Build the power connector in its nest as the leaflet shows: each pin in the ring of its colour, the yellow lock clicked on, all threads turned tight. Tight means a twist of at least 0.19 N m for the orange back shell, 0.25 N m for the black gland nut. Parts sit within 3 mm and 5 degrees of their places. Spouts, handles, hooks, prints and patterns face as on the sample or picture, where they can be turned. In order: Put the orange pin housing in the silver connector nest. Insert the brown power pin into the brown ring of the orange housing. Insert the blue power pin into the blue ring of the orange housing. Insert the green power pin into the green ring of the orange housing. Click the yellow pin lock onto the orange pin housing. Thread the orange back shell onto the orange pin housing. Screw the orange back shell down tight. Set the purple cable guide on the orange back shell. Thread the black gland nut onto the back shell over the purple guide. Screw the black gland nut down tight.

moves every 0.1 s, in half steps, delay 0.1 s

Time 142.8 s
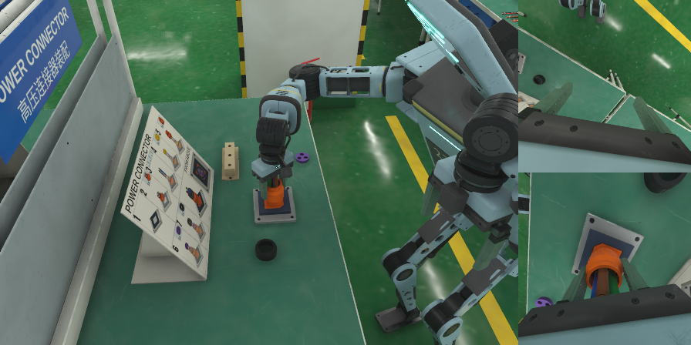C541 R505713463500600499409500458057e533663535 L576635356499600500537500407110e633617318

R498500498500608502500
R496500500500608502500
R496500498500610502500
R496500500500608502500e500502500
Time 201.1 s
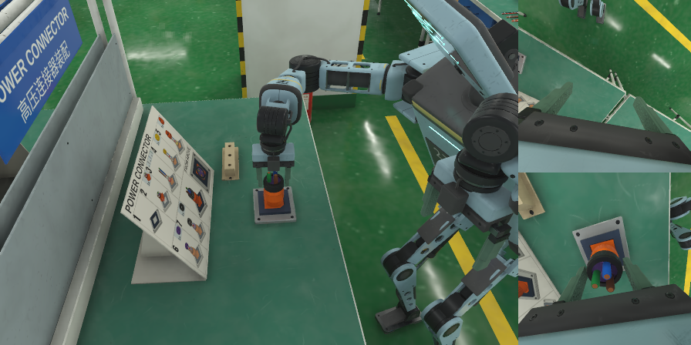C541 R506705462500600499600500499065e532656535 L576635356499600500537500407110e633617318

R500480500
R500458500
R500432500
R500414500e498458496
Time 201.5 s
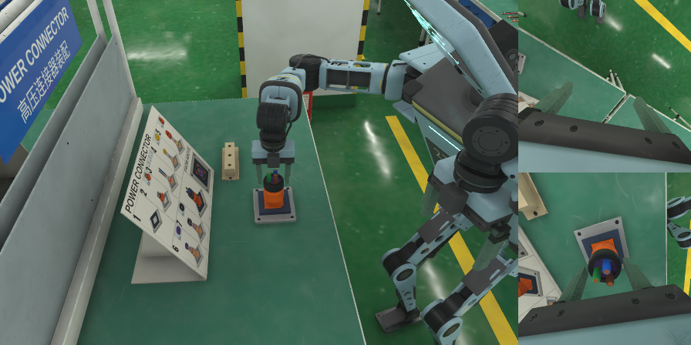C541 R506698463500600499600500499065e532653535 L576635356499600500537500407110e633617318

R500408500e498452494
R500424500e500452494
R500448500e502452496
R500470500e502464500
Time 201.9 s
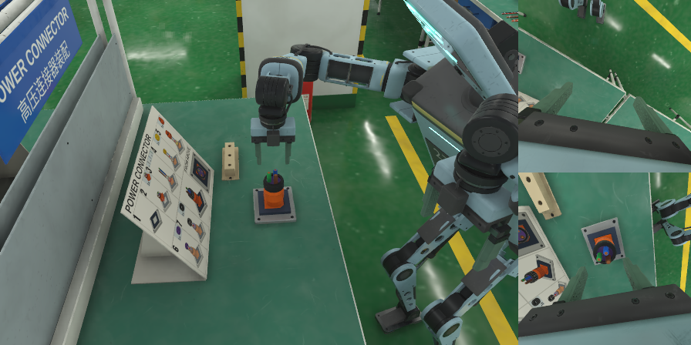C541 R506681462500600498600500499065e532642534 L576635356499600500537500407110e633617318

Re502486500
R500498500
hold
hold
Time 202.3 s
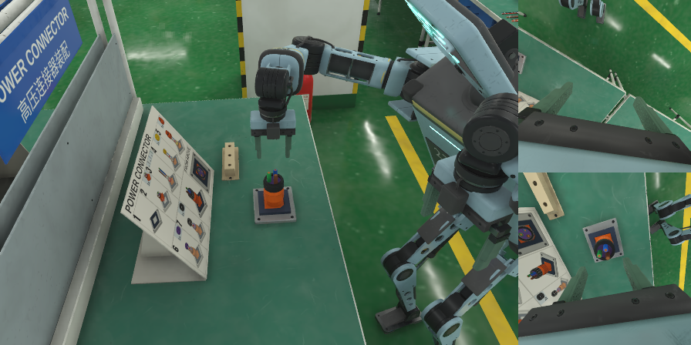C541 R506679462500600499600500499065e532640534 L576635356499600500537500407110e633617318

hold
hold
hold
hold
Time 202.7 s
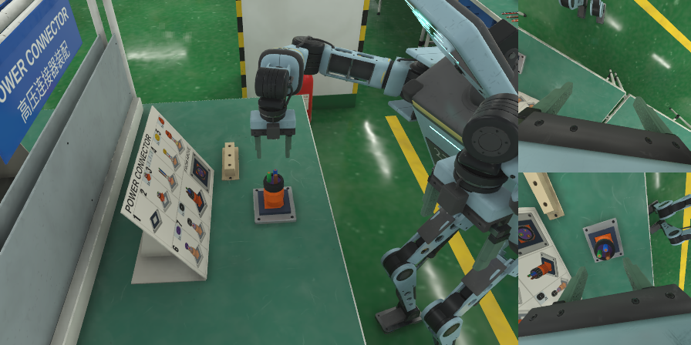C541 R506679462500600499600500499065e532640534 L576635356499600500537500407110e633617318

hold
hold
hold
hold
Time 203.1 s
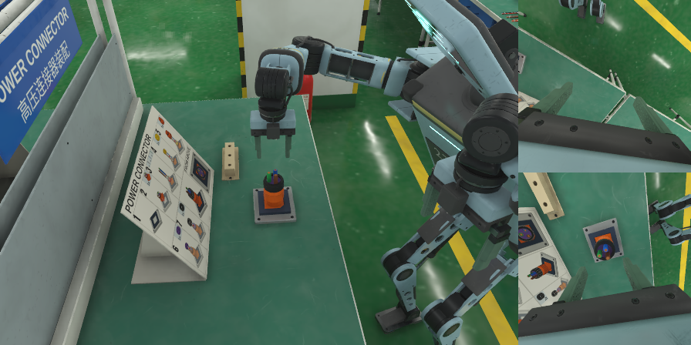C541 R506679462500600499600500499065e532640534 L576635356499600500537500407110e633617318

done
